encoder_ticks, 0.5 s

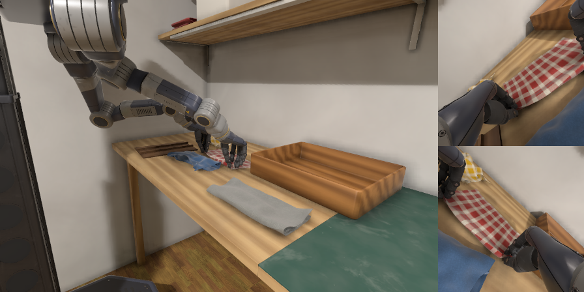R joints -67 73 118 95 -25 -42 -72, 513 -84 780, 8 1 -100, 99 12 8, 0, tips 15 37 126, 21 51 126, 4 49 127, -12 47 122, -28 49 109. L joints 52 36 -88 95 12 -60 39, 526 130 779, 9 -2 -100, -99 12 -9, 0, tips 16 -40 126, 21 -53 126, 4 -50 127, -13 -47 122, -27 -49 109. Torso joints 555. Base. Camera 0 -721 1070, 56 78 -27, 82 -58 1
1284,2883,3392,3132,1768,1575,1230,0,15,37,126,21,51,126,4,49,127,-12,47,122,-28,49,109,2635,2462,1044,3129,2179,1363,2492,0,16,-40,126,21,-53,126,4,-50,127,-13,-47,122,-27,-49,109,555,0,0,2048

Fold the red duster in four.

1282,2892,3388,3140,1759,1570,1233,0,17,56,119,20,42,122,4,43,123,-12,47,122,-28,49,109,2630,2467,1051,3135,2185,1354,2491,0,16,-58,119,20,-43,122,5,-44,124,-13,-47,122,-28,-49,109,555,0,0,2048
